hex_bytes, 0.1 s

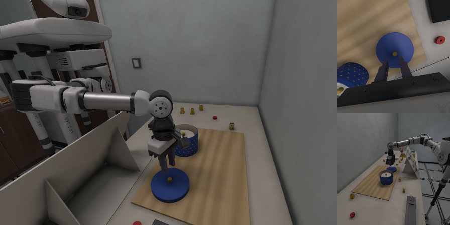R -34 369 393, 1 100 0, -60 0 -80, 30. Base. Camera 461, -4 40 91, 100 9 0

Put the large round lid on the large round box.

801808833800800800BA6800800800
